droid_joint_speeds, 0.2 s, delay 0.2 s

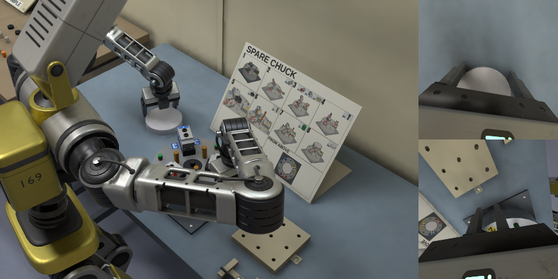R joints 105 57 -117 124 -91 74 -20, 360 -220 102, 0 0 -100, -100 9 0, 26. L joints 88 45 -114 107 -114 84 -37, 422 268 22, 10 36 -93, 97 -26 0, 92. Torso joints 419. Base. Camera -145 -853 1032, 41 61 -68, 82 -57 -1

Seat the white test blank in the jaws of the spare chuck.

[0.00, 0.00, 0.00, 0.00, 0.00, 0.00, 0.00, 0.77, 0.00, -0.01, 0.00, 0.01, 0.00, 0.01, 0.01, 0.16, 0.000, 0.000, 0.000, 0.00]
